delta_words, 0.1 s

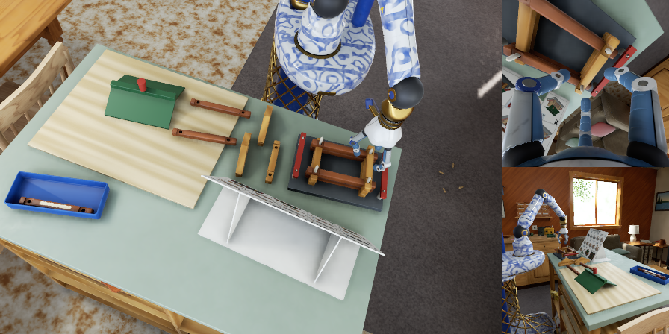R 396 887 572, 2 100 -3, 97 -3 -22, 60, tips 0 -35 147, 35 21 147, -34 20 147. Base. Camera 1022, 6 86 50, 100 -7 0

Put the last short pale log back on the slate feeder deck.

R left 46 up 15 away 7 tipaway 1 tipleft 1 close 7t500501500i496497500m504497500 B500500500
